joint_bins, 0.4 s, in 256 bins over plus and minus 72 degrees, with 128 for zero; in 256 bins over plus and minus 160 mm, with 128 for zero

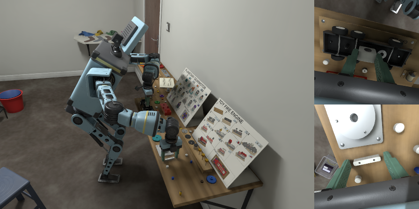R joints 120 75 -97 69 -87 82 66, 490 -627 20, 0 0 -100, 95 31 1, 69. L joints 125 -5 -93 99 94 -86 119, 352 -114 68, -2 0 -100, -26 97 1, 35. Torso joints 344. Base. Camera 375 -1481 871, 3 86 -51, 100 -2 4

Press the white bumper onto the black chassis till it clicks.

127 127 128 127 128 127 128 107 127 128 125 128 127 131 128 60 128 128 128 128
